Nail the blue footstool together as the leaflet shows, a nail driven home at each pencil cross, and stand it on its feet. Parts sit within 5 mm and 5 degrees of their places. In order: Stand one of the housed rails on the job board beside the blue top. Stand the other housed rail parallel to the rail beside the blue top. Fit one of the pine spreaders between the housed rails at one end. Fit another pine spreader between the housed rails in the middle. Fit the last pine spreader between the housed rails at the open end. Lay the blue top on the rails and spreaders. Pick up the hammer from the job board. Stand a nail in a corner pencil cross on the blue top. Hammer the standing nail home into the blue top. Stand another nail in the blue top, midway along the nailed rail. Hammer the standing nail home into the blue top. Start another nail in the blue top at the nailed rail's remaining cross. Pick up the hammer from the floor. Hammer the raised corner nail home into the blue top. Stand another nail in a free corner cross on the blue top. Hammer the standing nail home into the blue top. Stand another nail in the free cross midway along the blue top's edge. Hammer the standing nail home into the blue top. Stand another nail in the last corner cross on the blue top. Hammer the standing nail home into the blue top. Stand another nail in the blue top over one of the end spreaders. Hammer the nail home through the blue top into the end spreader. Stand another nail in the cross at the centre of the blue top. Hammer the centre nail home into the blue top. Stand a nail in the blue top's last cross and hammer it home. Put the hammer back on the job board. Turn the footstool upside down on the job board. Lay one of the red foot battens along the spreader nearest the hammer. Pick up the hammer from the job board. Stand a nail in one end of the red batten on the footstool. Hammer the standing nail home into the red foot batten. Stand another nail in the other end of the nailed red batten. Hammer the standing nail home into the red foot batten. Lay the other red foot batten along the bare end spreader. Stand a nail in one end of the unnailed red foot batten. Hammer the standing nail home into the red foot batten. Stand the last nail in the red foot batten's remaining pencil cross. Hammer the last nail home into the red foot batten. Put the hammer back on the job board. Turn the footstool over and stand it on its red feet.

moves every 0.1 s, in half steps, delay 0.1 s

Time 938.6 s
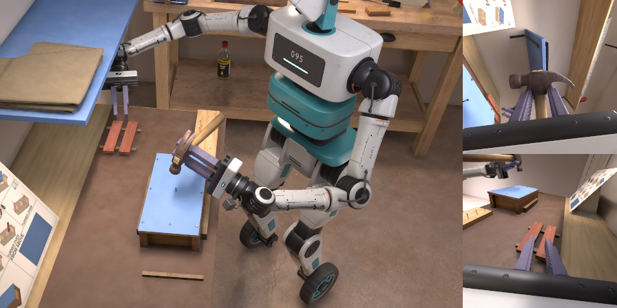C542 R424769592516534407401500483024e481724678 L476737506411478540517403485031e607760501

L496550499506500486500e508500499
L523358499477498545500e489500506
L522330497479500553500e480504510
L509438503495500516500e491498499
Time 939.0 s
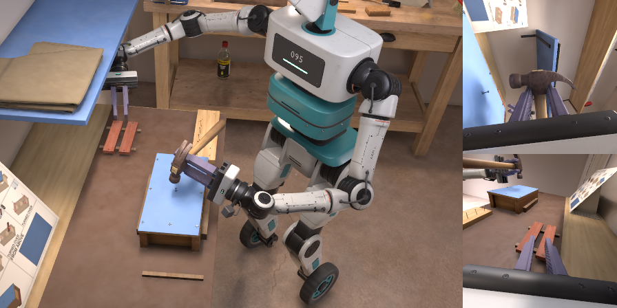C542 R423770592516534407401500483024e481724678 L477726505414470541529405490031e605760502

L484632503519500460500e518502496
L468732500530500430500e518496490
L496548499507500487500e504500501
L523358499477498545500e488504508
